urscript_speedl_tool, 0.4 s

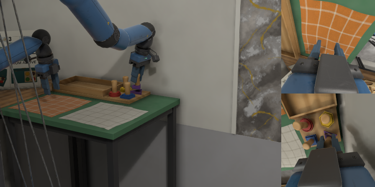R -29 478 1949, -21 97 15, 58 0 81, 25. L -383 487 1833, 9 98 15, -53 17 -83, 47. Base. Camera 1360, -1 27 96, 100 2 0

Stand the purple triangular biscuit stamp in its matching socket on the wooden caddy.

speedl(in_tool([-0.004, 0.003, 0.014, -0.02, -0.02, -0.01]), a=5) # right
rq_move(222) # right
speedl(in_tool([0.000, 0.000, 0.000, 0.00, 0.00, 0.00]), a=5) # left
rq_move(128) # left
set_base([0.000, 0.000, 0.000])
